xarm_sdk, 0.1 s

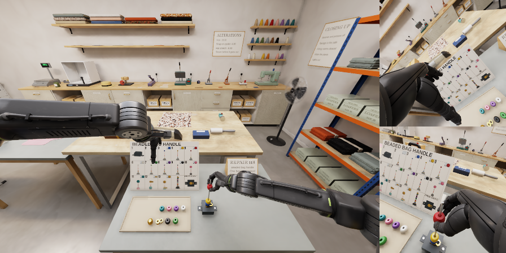R 509 -108 196, -1 50 -87, 100 0 -1, 19, tips 12 23 104, 20 56 105, 5 55 105, -9 36 47, -18 35 43. L 502 112 424, 0 0 -100, -100 0 0, 81, tips 13 10 103, 18 -89 104, 3 -90 105, -11 -90 102, -24 -88 86. Base. Camera 144 -2 736, 86 -2 -51, -2 -100 0
right.set_servo_cartesian([508.9, -108.0, 196.0, -179.7, -30.0, 90.0])
right.set_gripper_position(205)
right.move_thumb(12.3, 23.4, 103.8)
right.move_index(19.9, 55.6, 105.0)
right.move_middle(4.6, 55.3, 104.8)
right.move_ring(-8.9, 35.6, 47.2)
right.move_little(-18.2, 34.8, 42.8)
left.set_servo_cartesian([501.8, 112.4, 424.1, 179.9, 0.0, -90.0])
left.set_gripper_position(850)
left.move_thumb(12.7, 10.4, 103.3)
left.move_index(17.7, -89.1, 104.2)
left.move_middle(3.4, -89.6, 105.2)
left.move_ring(-10.5, -90.1, 102.1)
left.move_little(-23.6, -87.9, 85.7)
base.move(0.0, 0.0, 0.0)

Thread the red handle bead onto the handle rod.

right.set_servo_cartesian([508.1, -108.3, 139.3, -179.8, -30.0, 89.9])
right.set_gripper_position(48)
right.move_thumb(13.6, 35.8, 100.4)
right.move_index(18.8, 48.0, 103.0)
right.move_middle(5.3, 48.5, 101.8)
right.move_ring(-9.1, 35.8, 46.9)
right.move_little(-17.6, 34.0, 43.4)
left.set_servo_cartesian([501.7, 112.4, 424.0, 179.9, 0.0, -89.9])
base.move(0.2, 0.0, 0.0)
